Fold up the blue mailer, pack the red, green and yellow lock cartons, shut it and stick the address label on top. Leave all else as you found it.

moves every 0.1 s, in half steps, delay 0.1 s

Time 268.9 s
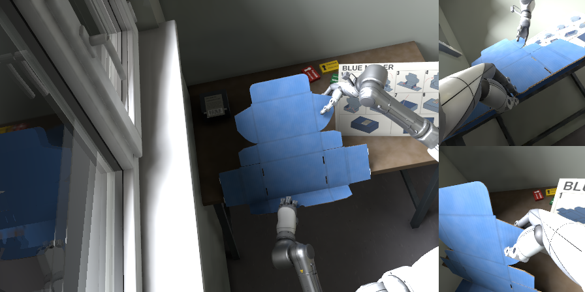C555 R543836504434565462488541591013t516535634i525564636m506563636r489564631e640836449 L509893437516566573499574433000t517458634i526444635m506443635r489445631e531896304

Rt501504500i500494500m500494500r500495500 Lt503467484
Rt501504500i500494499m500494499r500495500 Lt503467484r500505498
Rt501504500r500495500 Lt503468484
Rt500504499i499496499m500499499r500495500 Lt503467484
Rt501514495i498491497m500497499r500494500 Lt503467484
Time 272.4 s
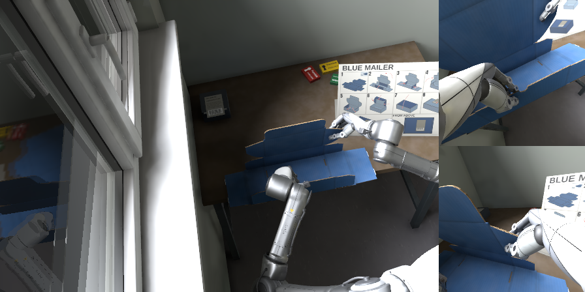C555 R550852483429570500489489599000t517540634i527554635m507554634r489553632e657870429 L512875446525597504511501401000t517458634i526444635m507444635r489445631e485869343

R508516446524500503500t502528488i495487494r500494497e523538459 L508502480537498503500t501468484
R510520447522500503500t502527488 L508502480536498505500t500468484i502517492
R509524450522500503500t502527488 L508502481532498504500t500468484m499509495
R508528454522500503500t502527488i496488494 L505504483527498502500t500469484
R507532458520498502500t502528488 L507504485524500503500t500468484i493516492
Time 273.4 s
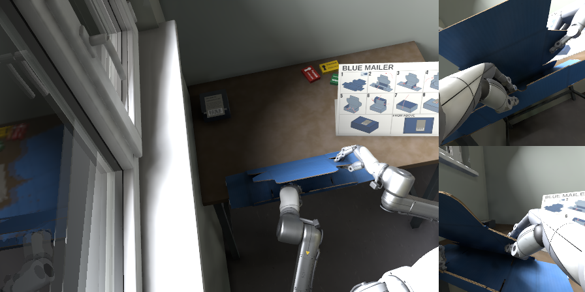C555 R554863462426562526490451587000t517540634i524554635m507555634r489555632e667887405 L514877439520585549510548413000t517457633i526444635m507445635r489445631e500884315

Rt502527488r500492496 Lt500468484
Rt502527488 Lt500468484
Rt502527488 Lt500469485
R502504501494500500500t501516495i499493497m499495498r500495498 Lt500469485
R501502502488500498500t500502500i500499500m500499500r500499500 L502500501500502500500t500469485
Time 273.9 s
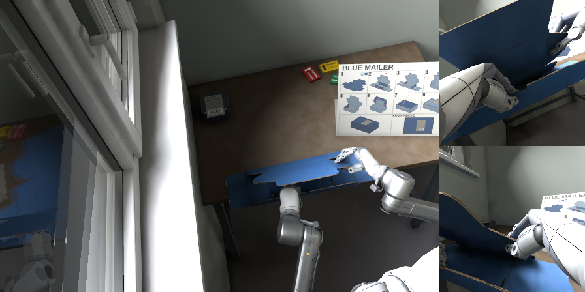C555 R554863462425561526490451586000t517540634i524554635m507555634r488555632e667888404 L514877439520584550510549413000t517457633i522444635m507444635r489445631e501885314

R500496508480498498500t500499500i500501500m500501500r501500500 L503500503t500469485
R499486516472496496500r501500500 L503500505t500469485
R499478523470496495500i500502500m500501500r500500499 L503502505500500500500t499469485
R499476523474498496500t500501500m500501500 L503502503500502500500t499469485
R501478523480500496500t500497499i500505500m500504499r500503499 Lt499469485m499509495
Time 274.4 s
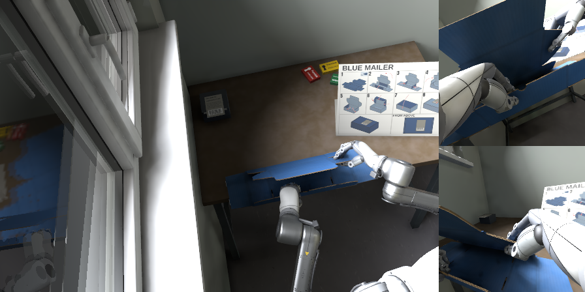C555 R553860465427567513487467594004t516537635i524556635m507558635r489559633e666884412 L514877440521584550509549413000t517457633i522444635m507444635r489445630e500884314

R501480525482500497500t499493500i500512501m500510500r500507499 L501502502t499469485
R502480528484500497500t498489499i500515500m500514500r500513498 L501500502500502500500t499469485
R503482530484500499500t498489500i501514500m500513501r500520499e496470539 L501498502t499469485
R505484531485500500500t498490500i501511500m499511501r500514498e500470535 L501498502t499469485m498510494
R507486531485498500500t498491500i500511500m499510500r500513498e498472533 L501500502500500500500t499469485
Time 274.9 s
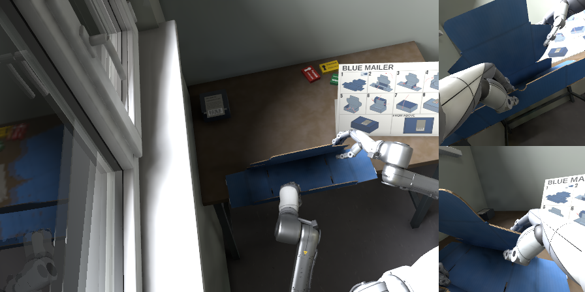C555 R553856473428569501486484598035t514524634i525574635m507575635r489580631e663875423 L514877441521584549507549413000t517457633i522443635m507444635r489445630e498883314

R505486533484498499500t498490500i500511500m499512500r500507500 L501500502500502500500t498469485
R505488533484498499500t498490500i500511500m500514499r500507501 Lt498469485
R505490533485498500500t498489500i500511500m500514499r500507501 L501498502500502500500t498469485
R505494531485498500500t498489500i500511500m500510500r500509501 Lt498469485
R505498531485498500500t498489500i500511500m500508501r500510500 L501498502t498469485
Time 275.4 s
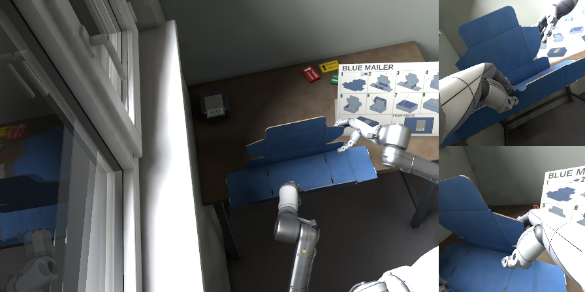C555 R554853480428569491484497599066t512510634i525590636m506594635r488591631e662870429 L514877442522585549506549413000t517457633i522443635m506445635r489446630e497883315

R503500530487496502500t498489500i500510500m500508501r500511500 Lt498469485
R502504528487494502500t498489500i500510500m500509500r500511500 Lt497469485
R503508524487496502500t498490499i500510500m500510500r500511500 Lt497469485
R502512520491496503500t499493499m500510500r500510500 Lt497469485
R504516514493496504500i500505499 L502500499t497469485
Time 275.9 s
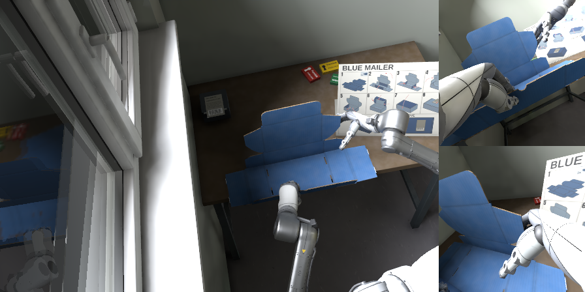C555 R554855488428566478479510597102t509491633i525609636m506609636r488610631e662865434 L514877442522585549506549413000t517457633i522443635m506445635r489446630e497883315

R503518509493496504500i500503499 Lt497469485
R504520507493496504500 Lt497470485
R503522503494494506500 Lt497470485r499503498
R502526499495492509500 Lt496470485
R499528496495492511500 Lt496470485r500503499
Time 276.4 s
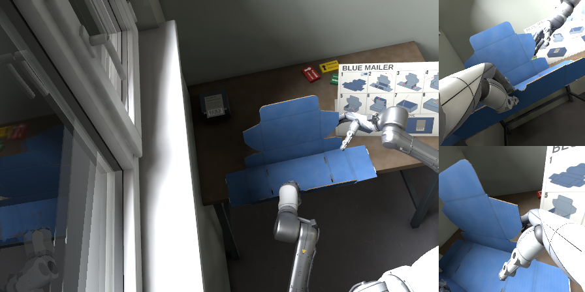C555 R554861489426560470473515595104t509490633i525612635m506612636r488613631e664867433 L514877442522585549506549413000t517457633i522443635m506445635r488446630e497883315

R499532496495492511500 Lt496470485r500502499
R499530496495490511500 Lt496470485
R498528493495490511500 Lt496470485r500503499
R496528493495490509500 Lt495470485r500502499
R492528491498488506500 Lt495470485
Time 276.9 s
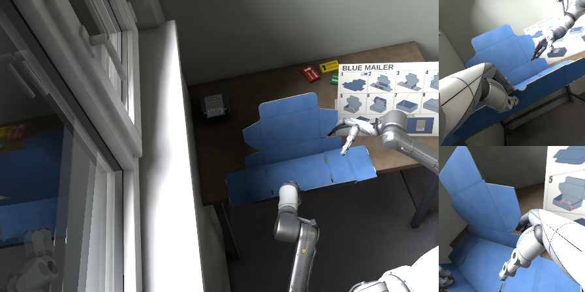C555 R553868488424552461464517592104t509490633i525612635m506612636r488613631e665869430 L514877442522585549506549413000t517457633i522443635m506445635r488445630e497883315

R492532491512486510500 Lt495470485
R496546484538482520500 Lt495470485
R501552484550484522500 Lt495470485
R504542489539492516500 Lt494470485
R502528492522498509500 Lt494470485
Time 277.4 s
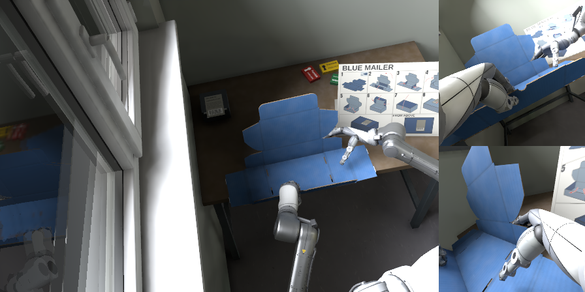C555 R552880485422552465451486586104t509490633i525613634m506613636r488613631e669875423 L514877442522585549506549413000t517457633i522443635m506445635r488445630e497883315

R501518496513502506500 Lt494470485m499511494
R501512498513500506500i500498501 Lt494470485
R501510498514500509500 Lt494470485
R501508498512500508500 Lt493470485m500510494
Ri499498500 Lt493470485
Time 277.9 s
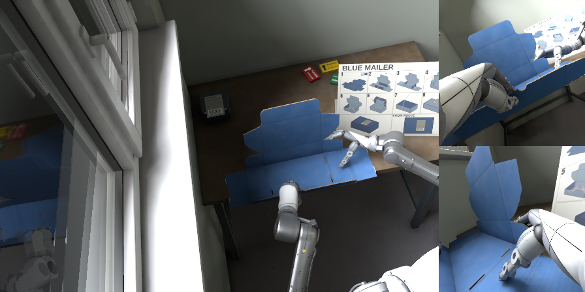C555 R552882485419551470453474584104t509489633i525613635m506613636r488613631e670877421 L514877442522584549506549413000t517457633i522443635m505445635r488445630e497883315

Lt493470485
Lt493470485
Lt492470485
Ri500499501 Lt492470485
R498514499t500501500i501497501 Lt492470485
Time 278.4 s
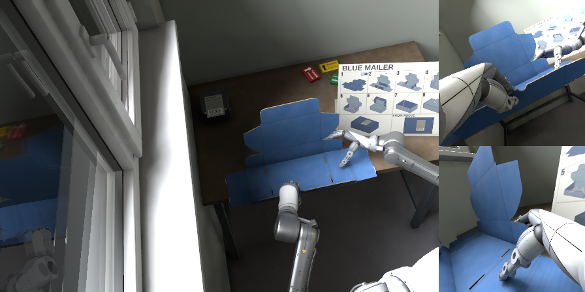C555 R552883485419551470453474584104t509489633i524611635m506613636r488613631e670877421 L514877442522584549506549413000t517457633i522443635m505445634r488445630e497883315

R499520498 Lt492470485r500501500
R501524498i500496501 Lt492470485
R501528498t500502501 Lt491470485
R499528498i500497501 Lt491471485r501502499
R499530498 Lt491471485
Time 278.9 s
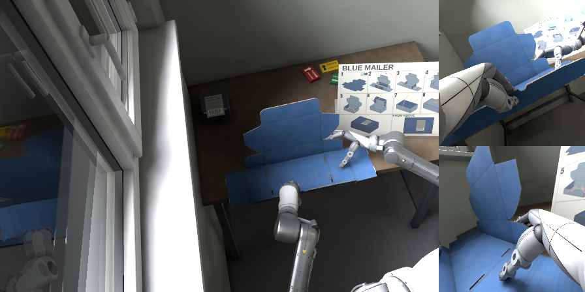C555 R552883485419550470453476585104t509490633i525608636m506613636r488613631e670877421 L514877441522584549506549413000t517457633i522443635m505445634r488445630e497883315

Rt500501500i500497501 Lt491471485
Lt492470486r500502499
Lt492471486
Lt492470486
Ri500499500 Lt492470486
R501528498513504504500t500501500i500500499 Lt492470486
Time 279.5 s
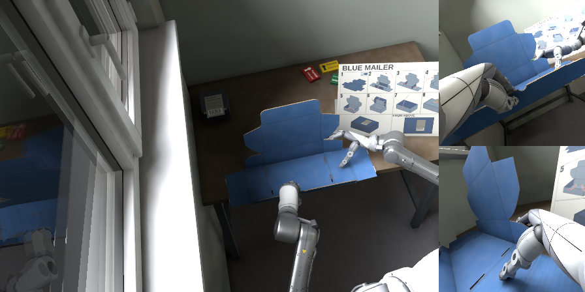C555 R552883485420551469453477585103t509490633i525606637m506613636r488613631e669877421 L514877441522584549506549413000t517457633i522443635m505445634r489445630e497883316

R502528499513510504500 Lt492470486
R505530497511512504500t500502500i500501500 Lt492470486
R505530497513512504500t500503500i499498501 Lt492470486r500501500
R502528499513508504500t501504501i499496502 Lt492470486
Ri500498501 Lt492470485
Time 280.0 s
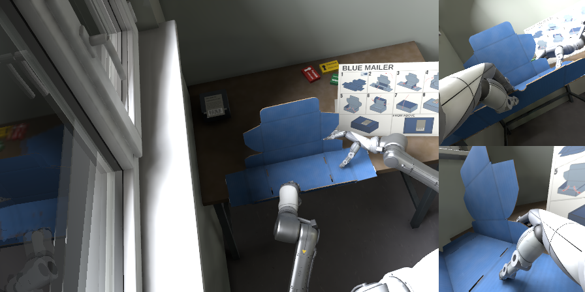C555 R553883485418551476460477589102t509491632i524605637m506613636r488613631e667881415 L514877441522584549506549413000t517457633i522443635m505445634r489445630e497883316

Lt492470486m500511494r500502499
Ri500501499 Lt492470486
Ri500502499 Lt494474489i500517493m501509495
Ri500504499 Lt496489496i501507498m501504498r500501500
Ri501507498 L500498500t500500499i498500500m500499500r500499500
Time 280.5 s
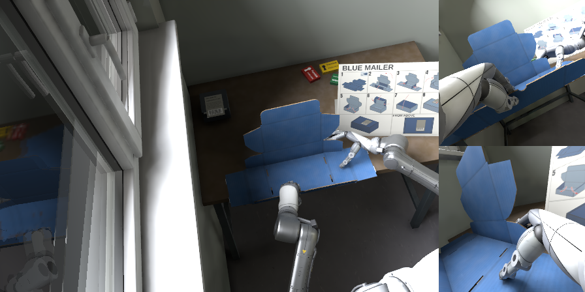C555 R553883486417551476460477589101t509490633i524603637m506613636r488613631e667882415 L514877441522584549506549413000t517458634i527444636m506445634r489446630e497883316

Ri501508498 L500498500t500500499i495499499m499499500
Ri501506498 L498496501i498499500m499499500r500498500
R498530499i501506498 L487486494495494503500t500499500i499499500m500499500r500498500
Ri500505498 L473474485489486507500t500501500i498498500m500497500r500497500
Ri500505498 L460470479488480511500t499505500i499493500m500493500r500492500
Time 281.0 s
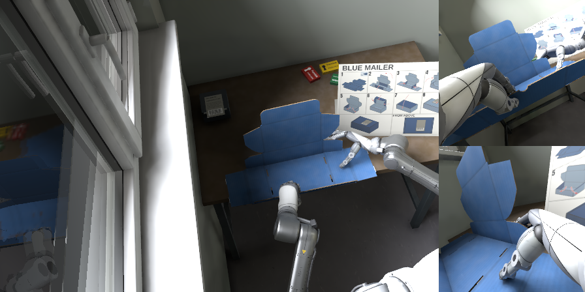C555 R553883486417551476460477589104t509491633i525610635m506613636r488613631e667882415 L512875440520586547508547412002t517460633i522441636m505443635r489443630e496882316

Ri500505498 L451472481492478512500t498510500i501490500m500489500r500490500
L436480482503478511500t498511501i502488500m501487501r500490501
L424488483515478513500t498511501i502488500m501487501r500489501
Ri501505498 L417496483519476512500t498511500i502488500m501488500r500488501
L418502487521478513500t498511500i501489500m501489500r500488500
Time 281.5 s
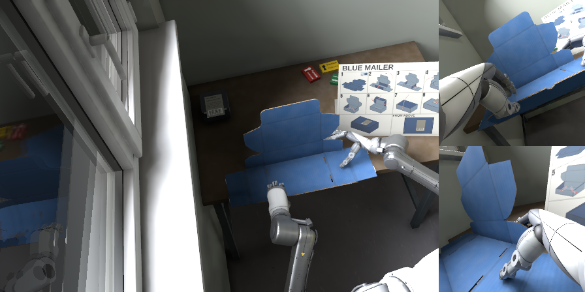C555 R553883486417551476460477589104t509491633i525612635m506613636r488613631e667882415 L495869435501586552520551416031t515473634i524426636m506426636r489428631e498883311

L431520506517484507500t498512500i501489500m500489500r500488500
L448538528511490504500t498511500i500489500m500489500r500487500
L461544546508494500500t498511500i500489500m500489500r500487500
L468538555504496499500t499509500i500491500m500491500r500490500
L479518567497498497500t499505500r500494500
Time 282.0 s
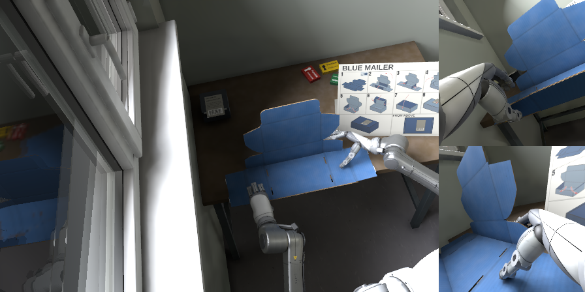C555 R553883485417551476460477589104t509491633i525613635m506613636r488613631e667882415 L479876440492579561527561425067t512491634i524408636m506408635r489408631e504887314

L489498576490498497500
L502490576481500494500
L514492569472500489500t500498500
L529492557468500488500t501497500
L541490544468502488500t501496500
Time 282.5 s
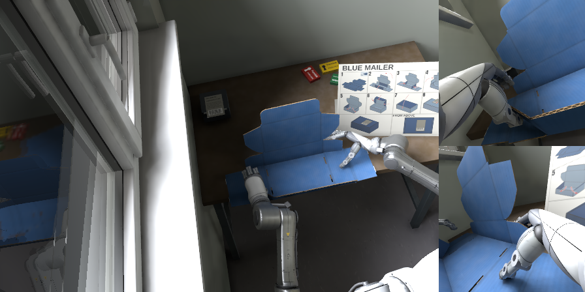C555 R553883486417551476460477589104t509491633i525613635m506613636r488613631e667882415 L478876456496586550530549418076t511496634i525405636m506404635r489404631e498882332

L547494529469510491500
L548502521471520491500
Ri500503499 L502508515473524492500
L440508511474524490500
L403508510474524490500
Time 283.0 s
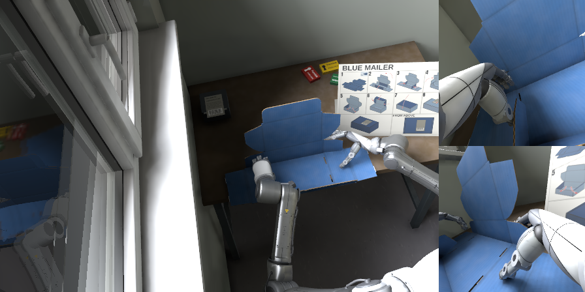C555 R553883486417551476461477589104t509491633i525613635m506613636r488613631e667882415 L488876463508597525523523405072t511493634i525405636m506404635r489404631e490872347

L399506515476524490500
Ri500499500 L409506522480526492500t500501500
L423508533481528494500
Ri500499501 L440510546483530495500
L454514553483530495500
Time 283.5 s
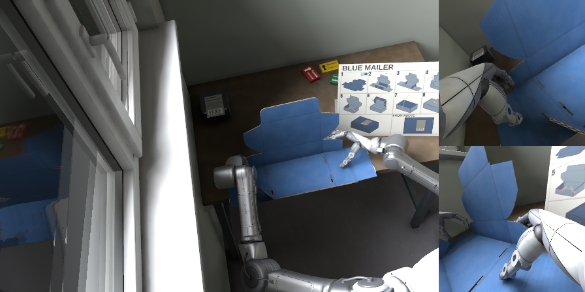C555 R553883486417551476461477589104t509491633i525612635m506613636r488613631e667882415 L464879467519598500499500400072t511493634i525405636m506404635r489404631e477850361

L486516546487524500500
L522516532492516506500
L541512502497508510500
L544506472504504507500
Ri500499501 L543504448509500505500
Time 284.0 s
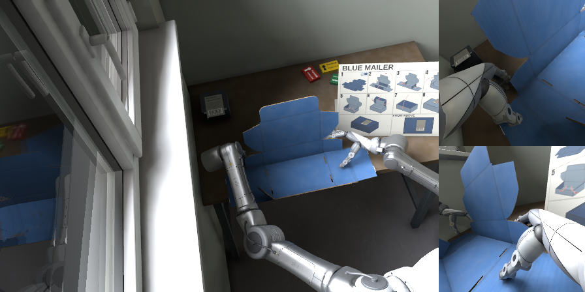C555 R553883486417551476461478589104t509490633i525614634m506613636r488613631e667882415 L463882475518598487480490402073t511493634i525405636m506404635r489404631e482838378

L542502440513496500500
Ri500498501 L548502448513488498500
L557504459514480496500e508568425
L565504474511474497500i501501500e521566444
L571504486508470500500e531560461
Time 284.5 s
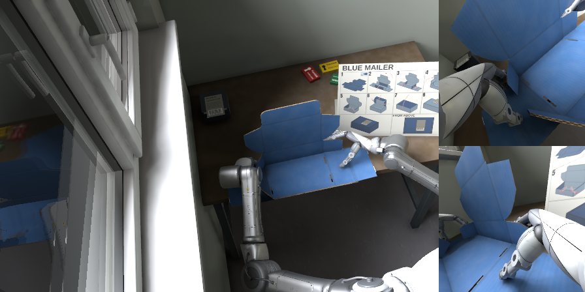C555 R553883486417551476460477589104t509491633i525612635m506613636r488613631e667882415 L477882461517599501490502400073t511493634i524404636m506404635r489404631e480859353

L574504498506470502500e539552483
L575502506503470503500
L574502519501470504500
L569504528498474501500
L528502519498484499500
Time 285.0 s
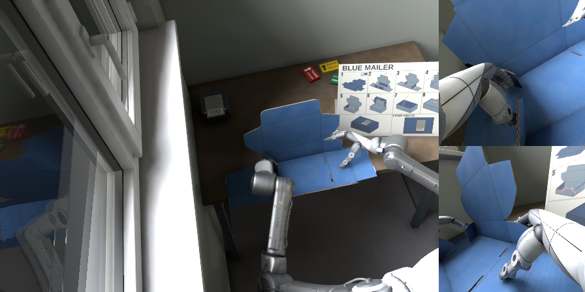C555 R553883486417551476460477589104t509491633i525612635m506613636r488613631e667881415 L494882462513599508515506401073t511494634i525405636m506404635r489404631e488868352

L473500498500496500500i501499499
L433500481504502501500
L420500480508504500500t500501500
L416500480510502501500i500499500
L415496484510502503500
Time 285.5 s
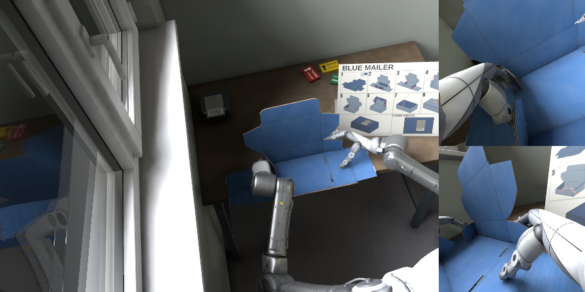C555 R553883486417551476460477589104t509491633i525612635m506613636r488613631e667881415 L487882461512599511520509402073t511493634i526405635m506404635r489404631e487868350

L438498489508500502500i499500501
L472498496
hold
hold
L501502502
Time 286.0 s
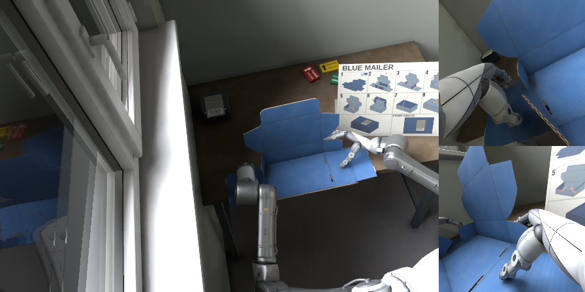C555 R553883486417551476460477589104t509491633i525612635m506613636r488613631e667881415 L474881459511598517520514403073t511494634i525404636m506404635r489404631e483866345

hold
hold
L501504504
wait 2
L499502502
hold
R496530499
R492530498513492504500
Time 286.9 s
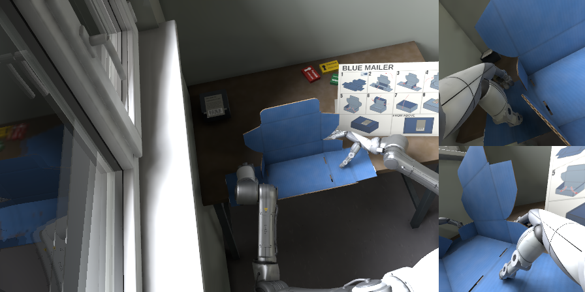C555 R553883486417551476460477589104t509491633i525612635m506613636r488613631e667881415 L474882459511598517520514403073t511494634i525404636m506404635r489404631e483866345

R489530496513484504500
R487530496511480504500
R487532496513478504500
R487530494513478504500
R489530495513480504500
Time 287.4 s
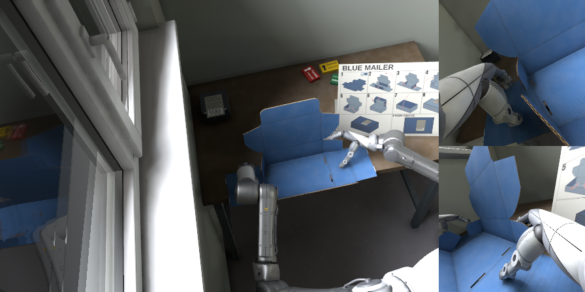C555 R551883485421550465449478583104t509490633i525612635m506613636r488613631e671874425 L474882459511598517520514403073t511494634i525404636m506404635r489404631e483866345

R492530493515486507500
hold
hold
hold
L475482473513504506500t499504500i500496500m500496500r500496500
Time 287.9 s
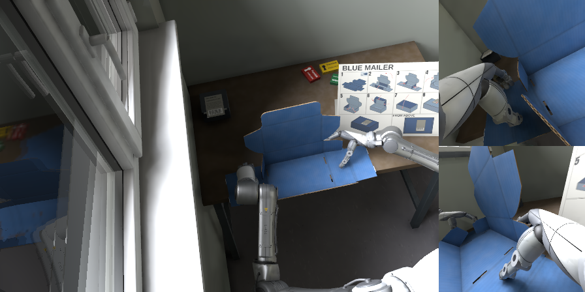C555 R550883484424550458442478578104t509491633i525613635m506613636r488613631e671868430 L474882459511598517520514403073t511494634i525404636m506404635r489404631e483866345

R499528496 L452464445526506512500t499507500i500492500m500492500r500492500
L446470429533504514500t498510500i500490500m500490500r500490500
L459490431534502513500t498511500i500489500m500489500r500490500
R497526497 L473516431534500513500t499509499i500492499m500490500r500492500
L483532432534498511500i500495499r500494500
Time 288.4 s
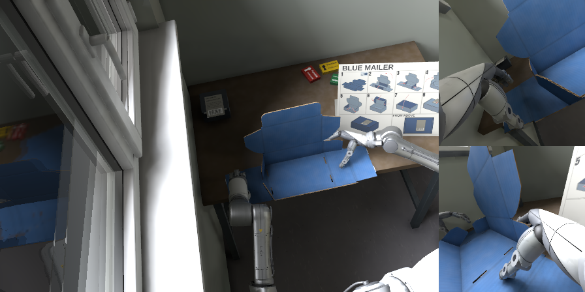C555 R550883484425551458442478578104t509491633i525613635m506613636r488613631e671868430 L464876447503593537515536408095t510505634i525393636m506393636r489393632e482870325

L490544432534498511500
L492550431534498511500
L492552431534496511500
L491554434535496509500
L493560448529496507500
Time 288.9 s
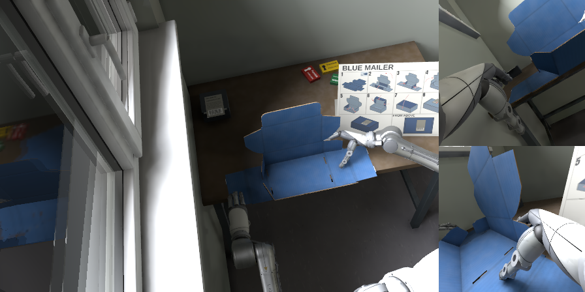C555 R550883484425551458442478578104t509490632i525613635m506613636r488613631e671868430 L461886430493577564511564424104t509510633i525387635m506387635r489387632e495879298

Ri501499501 L494568465521498506500
L495576488511498504500
L494580513
L494568540500500500500
L491546556
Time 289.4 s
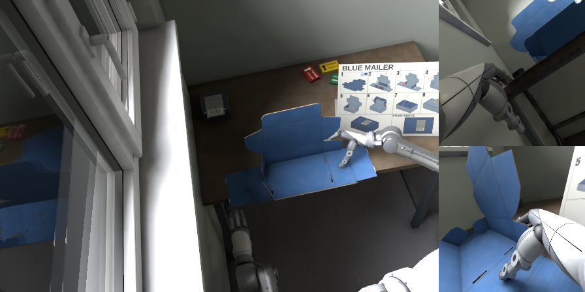C555 R550883484425551458442477578104t509490633i525611635m506613636r488613631e671868430 L459903423489564576510577437104t509510633i525388635m506387635r489387632e496876289

Ri500501500 L490506547499504498500
L489468530500508494500
L491440516501512490500
Ri500501500 L495426509500516485500
L504422507498518485500
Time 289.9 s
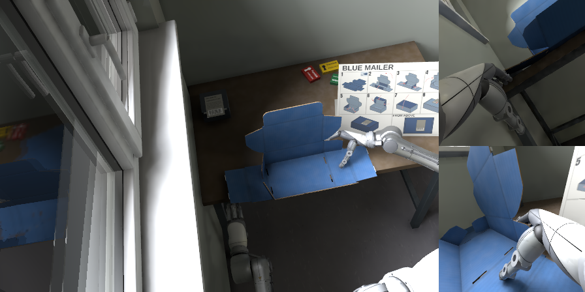C555 R550883484425551458442478578104t509490632i525612635m506613636r488613631e671868430 L456902433495564577509577437104t509510633i525388635m506387636r489387632e486870298

L514420510498516485500
L526422510496516486500
L535426509492516485500
L543432509492516485500
R502526494513498506500 L551438510491514487500
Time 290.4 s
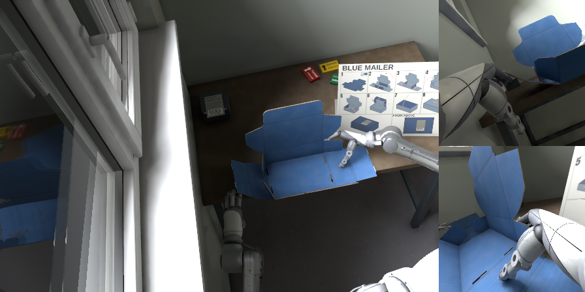C555 R550883484425551458442478578104t509489632i525613635m506613636r488613631e671868430 L461882434515565574510574433104t509510633i524389635m506387636r489387632e471851297

L560444510492508491500
R499526496 L566450510491504495500i501498500e547580504
L570460509490500499500e557590513
L572468510489500501500i501498499e549574524
L569478507489498501500
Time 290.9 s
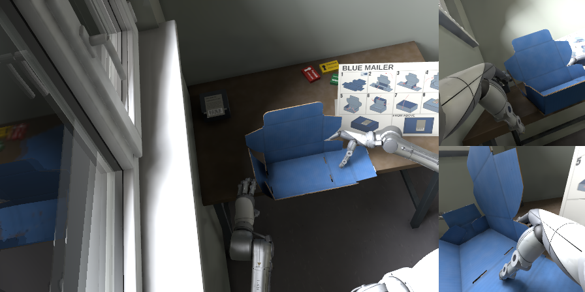C555 R550883484425551458441478578104t509490633i525612635m506613636r488613631e671868430 L478868436524570567511567426104t509510633i524388635m506387636r489387632e476860298

L563488505491496503500
L553502510501494509500i502496499
L547516519511492512500i502495498
L534520533509492511500
L527516548501494509500i501496499
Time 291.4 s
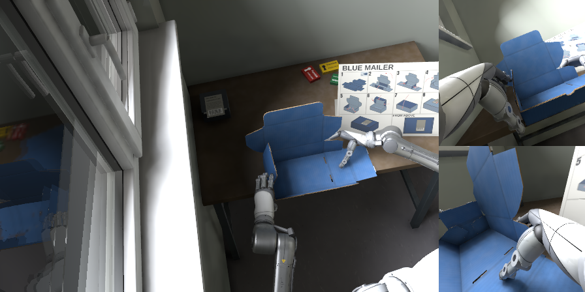C555 R550883484425551458441478578104t509490633i525612635m506613636r488613631e671868431 L493866439516572568512567426104t509510633i525388635m506387636r489387632e494880307

L520512558492496506500
R499528496 L515506559486496506500i502496499
Ri499500500 L510504541488496505500
Li502501501
R499528496 Li501502501
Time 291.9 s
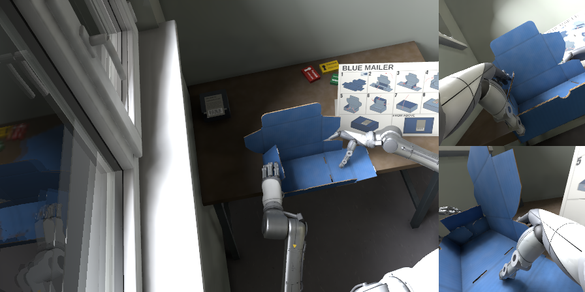C555 R550883484425551458441478578104t509490633i525612635m506613636r488613631e671868431 L497868450509576564512563423104t509512633i525384634m506387636r489387632e498883320

L499504502498502499500
Ri501500500 Lt500498501i501503501
L501502504t500497501i500504501
L502502507
L507506517491498501500i500504502
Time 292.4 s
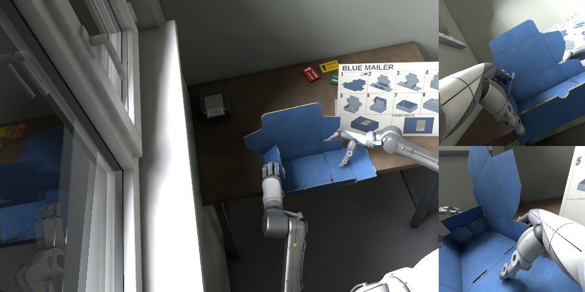C555 R550883484425551458441478578104t509491633i525612635m506613636r488613631e671868431 L497868450510577563512562423104t509511633i525385634m506387636r489387632e497883320

L515508527482496505500i500504502
L520510531475496507500
L519512527474494509500t500496501i501503501
L516518522474492511500
L512522521473492513500
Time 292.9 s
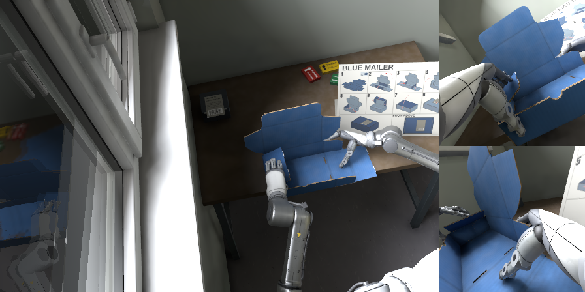C555 R550883484425551458441478578104t509491633i525612635m506613636r488613631e671868431 L500870455504586551512550415104t508512632i525390636m506387636r489387632e496881331

L511526520473492513500t501495502
L507528517477496514500t501495502i500498499
L501516504484510512500t501494502i500497499
L491506487491524510500i500496499m500501500
L484500478494532506500i500495498
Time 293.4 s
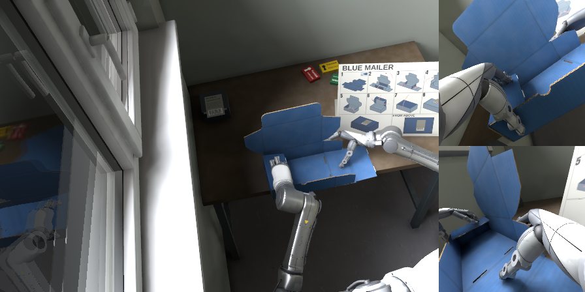C555 R550883484425551458441478578104t509491633i525612635m506613636r488613631e671868430 L502875457493594533509534406104t509510633i525392636m506385635r489387632e495878341

L482498476494534506500i500496499
L484498483496534507500t500499500i499499499m500504500
L485500487498532508500t500502499
L483500488500532506500t499504499i500501501m501505501
L482502490500532506500i500501501
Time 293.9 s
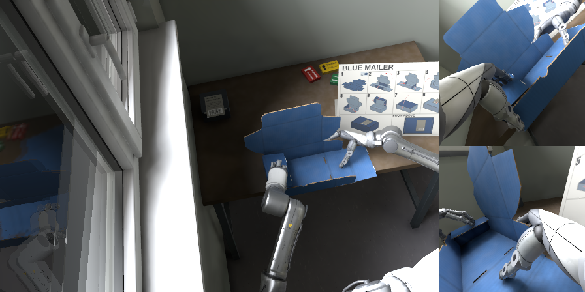C555 R550883484425551458441478578104t509491633i525612635m506613636r488613631e671868430 L498875452495595532480530407103t509506634i525387634m506386635r489387632e481867333

L481502492501532509500i500501501
L482502497501534509500
L484502499502532507500
L482502503505532506500
L482502505505532506500
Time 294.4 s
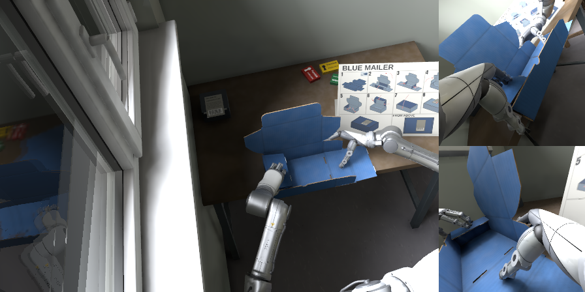C555 R550883484425551458441478578104t509491633i525612635m506613636r488613631e671868430 L494875450498594535451529418104t509510633i525387635m507388635r489387632e471855329

L482502505505532506500
L482502505505532506500
L484502505505530506500m499501500
L491502503503518503500
Ri501501499 L497502503m499500500
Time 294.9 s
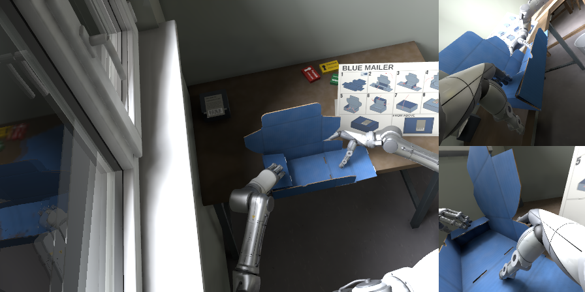C555 R550883484425551458441478578104t509491633i525612635m506613636r488613631e671868430 L490875451504592540428530437104t509510633i525387635m507389636r489387632e466846331

Li501502501m500499500
hold
Li501503501m500499500
Lm500499500
Ri500504499 L497500510503508503500t501495501i500506501m500503500r500503500
